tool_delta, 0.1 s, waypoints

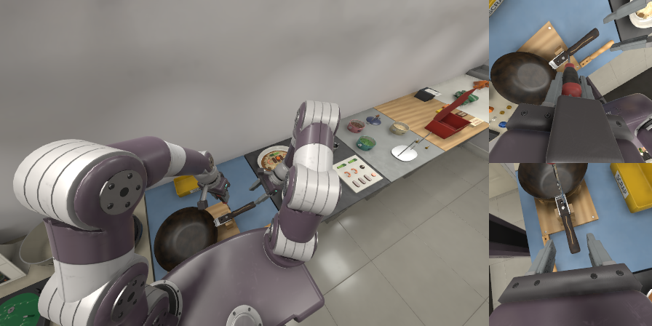R 48 679 341, -62 76 -21, -32 1 95, 60. L -89 583 286, 17 99 2, 93 -15 -34, 31. Base. Camera 887, 0 79 61, 100 0 0

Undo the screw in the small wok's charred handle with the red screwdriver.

R497496543506508494500 L500504505512492518490 B500500500
